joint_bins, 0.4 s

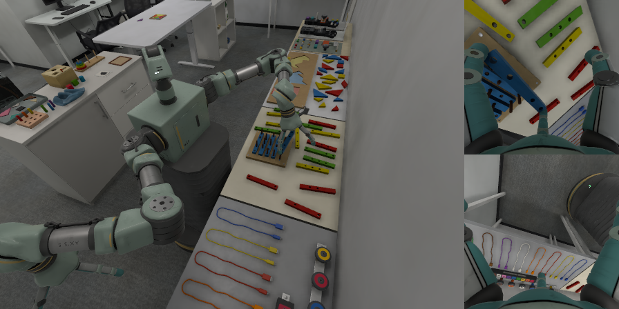R joints 105 24 66 111 26 126 -94, 165 -587 197, 0 0 -100, 0 100 0, 142, tips 0 -108 127, 96 55 129, -96 55 129. L joints 108 52 -100 121 -127 96 40, 495 234 120, 35 -1 -94, 94 -2 35, 142, tips 0 81 146, 82 -42 140, -79 -40 142. Torso joints 248. Base. Camera 621 -488 838, -36 55 -75, 87 49 -5

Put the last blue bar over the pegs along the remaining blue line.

128 128 128 128 128 128 128 255 128 128 128 128 128 128 128 128 128 129 138 125 138 120 139 145 255 128 128 128 128 128 128 128 128 128 128 128 128 128
